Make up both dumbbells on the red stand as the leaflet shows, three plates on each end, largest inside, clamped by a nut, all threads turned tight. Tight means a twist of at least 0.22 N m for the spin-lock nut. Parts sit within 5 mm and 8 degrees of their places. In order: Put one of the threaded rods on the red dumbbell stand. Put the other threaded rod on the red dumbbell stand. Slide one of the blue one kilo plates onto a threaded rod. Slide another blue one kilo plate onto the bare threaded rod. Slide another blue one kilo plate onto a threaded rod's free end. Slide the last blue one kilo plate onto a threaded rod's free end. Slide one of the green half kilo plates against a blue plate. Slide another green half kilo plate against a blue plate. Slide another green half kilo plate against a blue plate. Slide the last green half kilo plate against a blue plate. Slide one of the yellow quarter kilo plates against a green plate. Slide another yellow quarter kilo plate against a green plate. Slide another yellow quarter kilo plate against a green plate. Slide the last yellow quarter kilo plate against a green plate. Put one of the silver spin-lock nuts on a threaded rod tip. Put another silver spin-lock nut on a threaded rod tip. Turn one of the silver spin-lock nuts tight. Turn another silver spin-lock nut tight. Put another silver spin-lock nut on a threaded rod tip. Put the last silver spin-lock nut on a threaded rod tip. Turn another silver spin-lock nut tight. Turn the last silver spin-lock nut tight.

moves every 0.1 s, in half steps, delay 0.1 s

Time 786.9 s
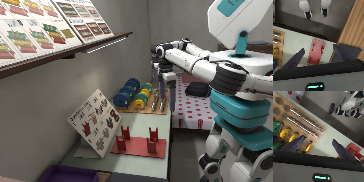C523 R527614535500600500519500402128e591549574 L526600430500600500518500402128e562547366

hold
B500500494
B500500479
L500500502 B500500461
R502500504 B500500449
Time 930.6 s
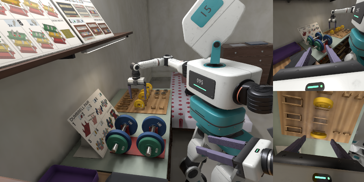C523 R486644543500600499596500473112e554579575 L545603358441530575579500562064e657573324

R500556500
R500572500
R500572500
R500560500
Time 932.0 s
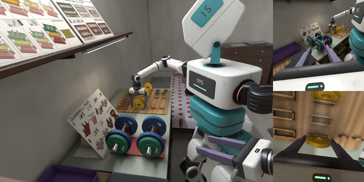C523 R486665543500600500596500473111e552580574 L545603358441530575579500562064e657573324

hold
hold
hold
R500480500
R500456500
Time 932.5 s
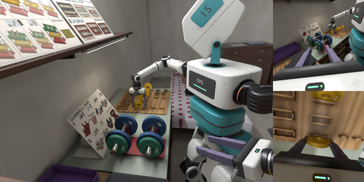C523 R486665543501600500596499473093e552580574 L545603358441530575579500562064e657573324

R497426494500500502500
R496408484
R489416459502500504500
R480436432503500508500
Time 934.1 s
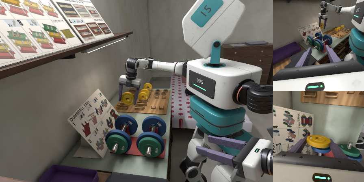C523 R469619482476597506594525475093e513574545 L545603358441530575579500562064e657573324

R475466402501498512500e464454415
R473474400502500514500e470458411
R471486399502500514500e473472406
R470494397503498512500e479484404
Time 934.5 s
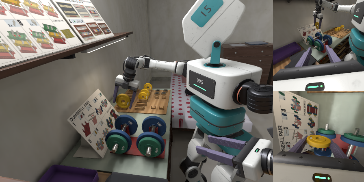C523 R463611458466594509591535476093e504565525 L545603358441530575579500562064e657573324

R470498397504498514500e485490401
R472498396502498514500e493490402
R472498396502498514500
R470498397502498514500
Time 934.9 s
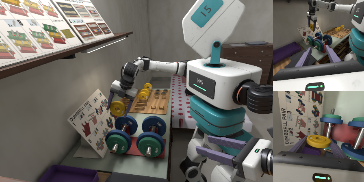C523 R456611435458590511587544478093e501562503 L545603358441530575579500562064e657573324

R471508399502498514500
R473520400501498512500
R474540408501498512500
R477560418501498512500
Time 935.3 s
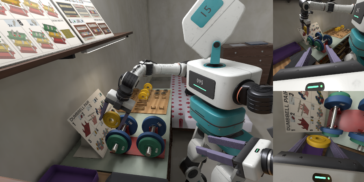C523 R451613415451586513584551480093e504563479 L545603358441530575579500562064e657573324

R481580436501498510500
R485590451501498506500
R491600475
R495604492500500502500
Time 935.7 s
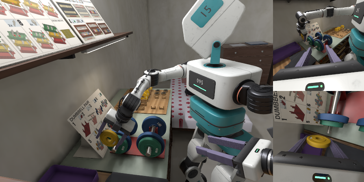C523 R447631399445583513580556481093e510573462 L545603358441530575579500562064e657573324

R498600500
R500586502
R500554502
R500524500
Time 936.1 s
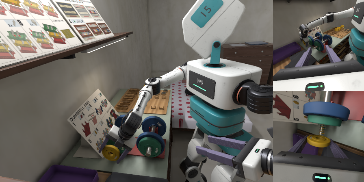C523 R446650399445582514580557481093e511585459 L545603358441530575579500562064e657573324

R502508500
hold
R500498502
hold
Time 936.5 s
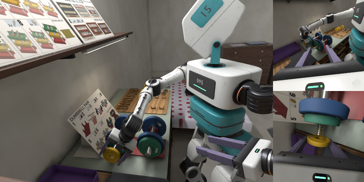C523 R446653399445582513580557481093e512587459 L545603358441530575579500562064e657573324

hold
hold
R504494504
R507492509
R510490513
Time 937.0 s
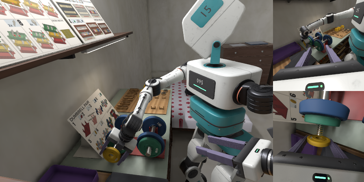C523 R447653399445582514580557481093e511587460 L545603358441530575579500562064e657573324

R508492517500498498500
R508496517
R506498517e488490519
R504498518
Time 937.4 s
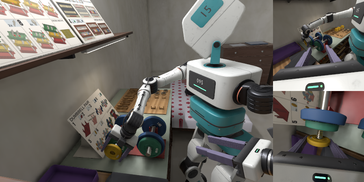C523 R448652403445583513581556481093e508586465 L545603358441530575579500562064e657573324

R504498516
hold
hold
R500498500
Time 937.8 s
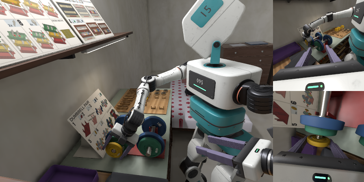C523 R449652406445583513581556481093e506585469 L545603358441530575579500562064e657573324

hold
R500498504
R504498520
R510498535
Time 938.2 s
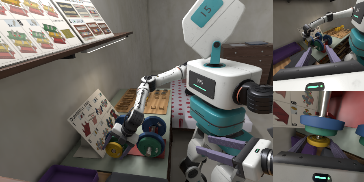C523 R449652406445583513581556482093e506585469 L545603358441530575579500562064e657573324

R510498535
R507500525500502500519
R504500514
hold
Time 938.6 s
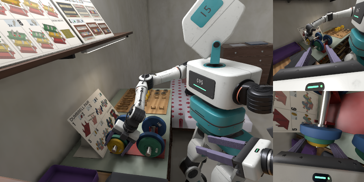C523 R451652412445582512580557481093e503584477 L545603358441530575579500562064e657573324

hold
hold
hold
hold
R509484493
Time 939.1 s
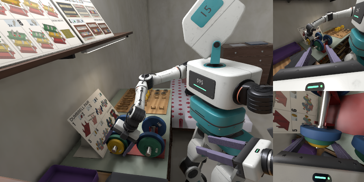C523 R451652413445582513580557481112e503584477 L545603358441530575579500562064e657573324

R521464486
R528436479500498500500
R528416483e503452490
R523408506500500498500e497446510
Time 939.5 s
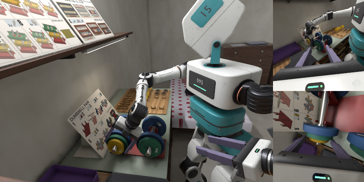C523 R455644410445583513580556481112e503580476 L545603358441530575579500562064e657573324

R516414532500502496500e492454537
R513438565499502492500e487464564
R518464589499500490500
R521486600499500490500
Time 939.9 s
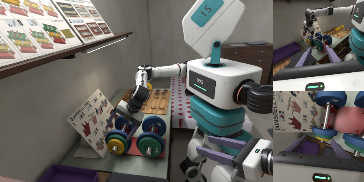C523 R459626417447584512582554481112e501570483 L545603358441530575579500562064e657573324

R522500604499502490500
R524508604499502488500
R524508604499502488500
R524510606499502488500
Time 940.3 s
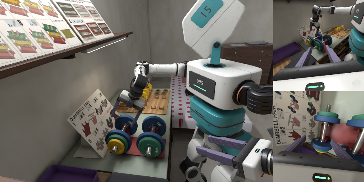C523 R463624436452587511585549480112e499570507 L545603358441530575579500562064e657574324

R524510604499502488500e523506602
R524510604499502488500e534502603
R524512604499502488500
R524512604499502488500
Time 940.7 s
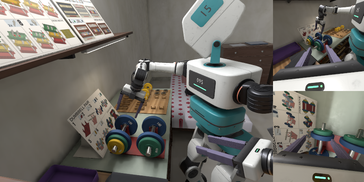C523 R468625459459591509588542479112e505572530 L545602358441530575579500562064e657573324

R524512604499502488500
R524512604499500488500
R523512602499500490500
R523512602499502490500
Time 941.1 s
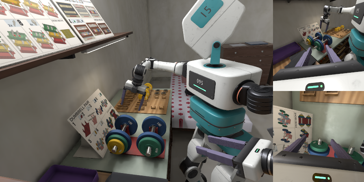C523 R474628485468595507592533477112e517575551 L545603358441530575579500562064e657574324

R523512602499502488500
R523512602499502488500
R523512602499502490500
R523512602499500490500
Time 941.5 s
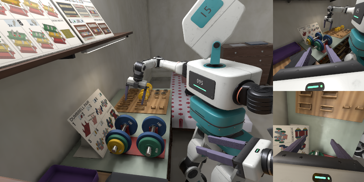C523 R479631507476597506594525476112e535578566 L545603358441530575579500562064e657574324

R523512602499500490500
R523512602499502490500
R523510602499502490500
R523510602499502490500
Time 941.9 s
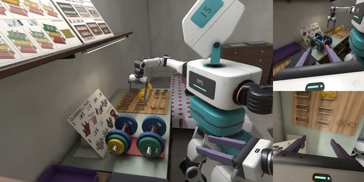C523 R484634530483598504595517475112e553579575 L545603358441530575579500562064e657574324

R523512602499502490500
R523512602499500490500
R523510602499500490500e537506506 Le502500500
R523510602499502490500
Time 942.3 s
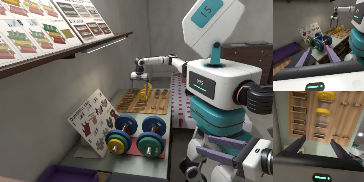C523 R490636553491600502596510475112e565579578 L545603358441530575579500562064e657574324

R521512598499502490500
R522518586499500490500
R516522569499500494500
R509518541
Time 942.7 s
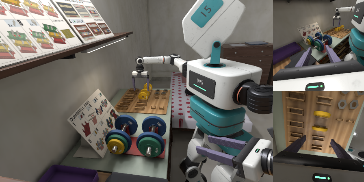C523 R494639574499600500597501474112e570579578 L545603358441530575579500562064e657574324

R504512518502500498500
R501506506
hold
hold
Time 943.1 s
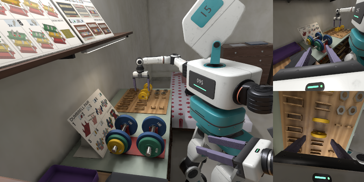C523 R496642580501600500597499474112e570579578 L545603358441530575579500562064e657574324

hold
R502514500500502502500
R502534500
R502558500
R500576500
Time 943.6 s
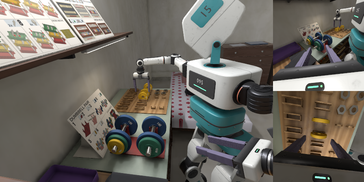C523 R496646580500600501596500473112e571579578 L545603358441530575579500562064e657574324

R500576500e494506499 Le500498500
R500564500
R500544500
R500528500
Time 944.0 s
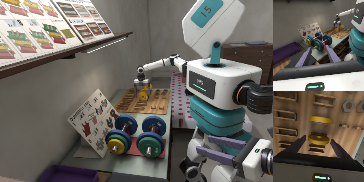C523 R496660580500600500596500473112e570579578 L545603358441530575579500562064e657573324

R500512500
hold
hold
R500500500500500500467
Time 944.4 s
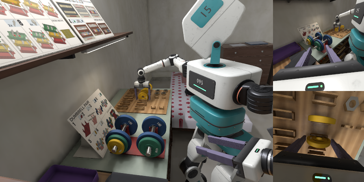C523 R496665580500600500596500473112e569579578 L545603358441530575579500562064e657573324

hold
hold
hold
hold
hold
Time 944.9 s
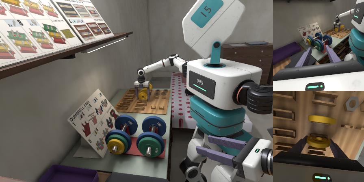C523 R496665580500600500596500473093e569579578 L545603358441530575579500562064e657573324

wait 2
R500480500
R500456498
R499434488
R499422474
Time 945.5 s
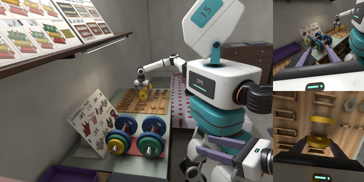C523 R496662580500600500596500473093e570579578 L545603358441530575579500562064e657573324

R500434446500500500500
R499454418
R497466404500498502500e488506499
R497470398e480508498 Le500494500
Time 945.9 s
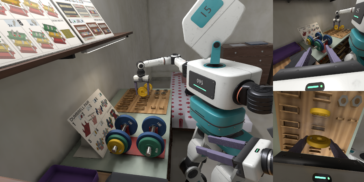C523 R496647568499600501596501473093e571578578 L545603358441530575579500562064e657573324

R498470396
R498472396498500500500
R499474398
R499472398
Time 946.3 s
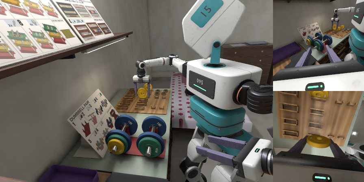C523 R496641546498600501596502474093e564579578 L545603358441530575579500562064e657573324

R497470398500498502500
R496470396
R498472396
R499472398498500502500
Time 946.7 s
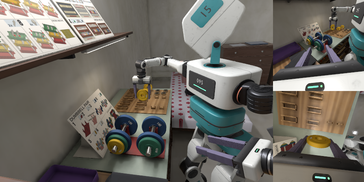C523 R495635523497600502597504474093e550578574 L545603358441530575579500562064e657573324

R499472398e421482459 Le500502500
R499470398
R499470398
R497472398500498502500
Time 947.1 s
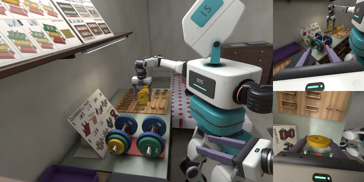C523 R495628500496600501597505474093e532575565 L545602358441530575579500562064e657573324

R497472398
R498472396e433470421
R499470398
R499470398498500502500
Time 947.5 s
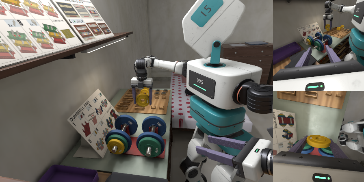C523 R494623477495600502597505475093e515570548 L545603358441530575579500562064e657573324

R499474398
R498478396500498502500
R498482396500498502500
R498486394
